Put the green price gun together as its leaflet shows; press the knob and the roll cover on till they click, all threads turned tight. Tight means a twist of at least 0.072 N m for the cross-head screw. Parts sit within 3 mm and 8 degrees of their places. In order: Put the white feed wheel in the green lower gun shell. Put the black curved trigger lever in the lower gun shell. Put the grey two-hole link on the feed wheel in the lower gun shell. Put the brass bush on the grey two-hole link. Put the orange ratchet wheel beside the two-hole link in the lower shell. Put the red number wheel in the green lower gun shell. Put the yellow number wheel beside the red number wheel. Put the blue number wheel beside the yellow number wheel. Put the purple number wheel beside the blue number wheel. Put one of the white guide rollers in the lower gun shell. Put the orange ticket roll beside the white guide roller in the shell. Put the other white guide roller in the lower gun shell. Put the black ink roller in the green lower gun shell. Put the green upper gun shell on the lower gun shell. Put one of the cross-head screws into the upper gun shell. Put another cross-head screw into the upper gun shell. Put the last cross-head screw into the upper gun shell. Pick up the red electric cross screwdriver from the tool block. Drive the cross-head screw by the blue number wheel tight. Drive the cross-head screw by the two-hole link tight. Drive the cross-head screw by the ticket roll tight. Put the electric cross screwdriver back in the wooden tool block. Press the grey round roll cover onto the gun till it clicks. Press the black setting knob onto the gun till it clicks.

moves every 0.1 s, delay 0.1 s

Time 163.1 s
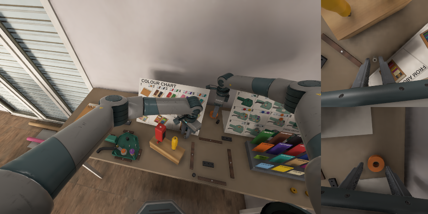C549 R593680395508600496546500589066e616575326 L536680351500600500439500579026e456594328

hold
L499499499
hold
L497499499
L496499499
hold
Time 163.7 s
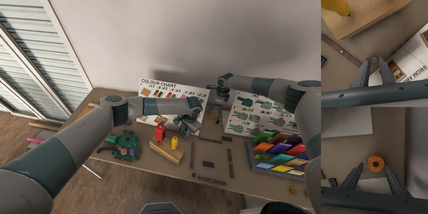C549 R593680395507600496546500589066e616575326 L535681351500600500439500579026e455594328

hold
hold
L500500499
L502503499
L504507500501500501500
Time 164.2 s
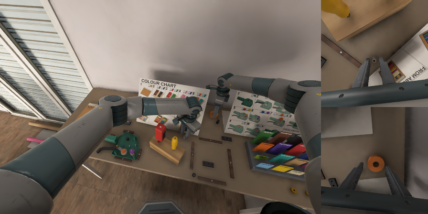C549 R593680395508600496546500589066e616575326 L535681351500600500439500579026e455595328

L503509500
L502509500
L500508499
L499507499
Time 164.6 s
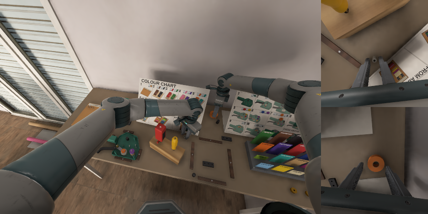C549 R593680395507600496546500589066e616575326 L536684352499600500439499579026e457596327

L499505499
L499503498
hold
hold
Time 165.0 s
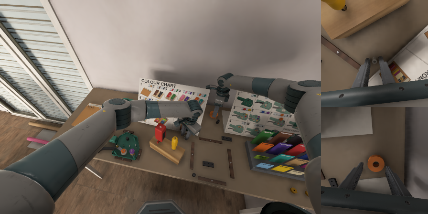C549 R593680395508600496546500589066e616575326 L536686352499600500439499579026e458597326

L499499499
L499499499500500499474
hold
hold
